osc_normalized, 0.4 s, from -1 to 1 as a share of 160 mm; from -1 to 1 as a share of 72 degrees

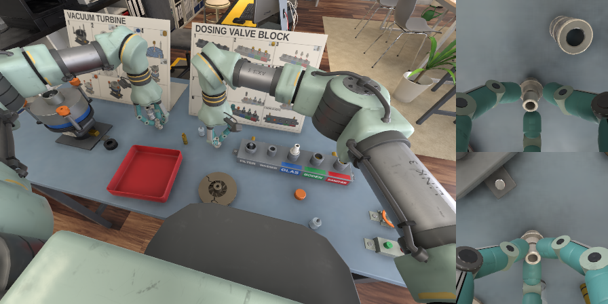R 477 155 39, 0 0 -100, -42 91 0, 8, tips 0 -12 145, 11 7 146, -10 6 145. L 510 382 39, 0 0 -100, 95 31 0, 24, tips 0 20 146, 17 -10 146, -17 -10 146. Base. Head 14 52. Camera 99 22 485, 59 15 -79, 25 -97 0

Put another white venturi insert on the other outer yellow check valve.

[-0.005, -0.112, 0.193, 0.000, 0.000, 0.000, 1.00, 0.000, 0.000, 0.007, 0.000, 0.000, 0.000, 0.000, 0.000, 0.000, 0.000, 0.000, 0.000, 0.000, 0.000, 0.000, 0.67, 0.000, 0.000, 0.000, 0.000, 0.000, 0.000, 0.000, 0.000, 0.000, 0.000, 0.000, 0.000, 0.000, 0.000]
